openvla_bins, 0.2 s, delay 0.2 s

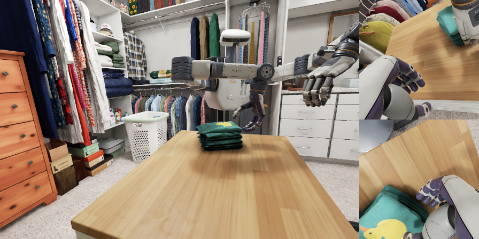R 270 13 713, -71 70 12, 71 68 19, 61, tips 15 9 124, 21 85 125, 4 85 125, -13 85 122, -27 87 109. L 447 -58 525, 5 97 22, 99 -8 11, 28, tips 15 -26 124, 21 -69 126, 4 -69 125, -12 -68 121, -28 -71 109. Base. Camera 282, -5 -97 -22

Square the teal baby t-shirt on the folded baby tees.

127 120 126 128 137 117 160 128 128 128 128 128 128 128 128 128 128 128 128 128 128 128 128 128 128 128 128 128 75 128 128 128 128 128 128 128 128 128 128 128 128 128 128 128 128 128 128
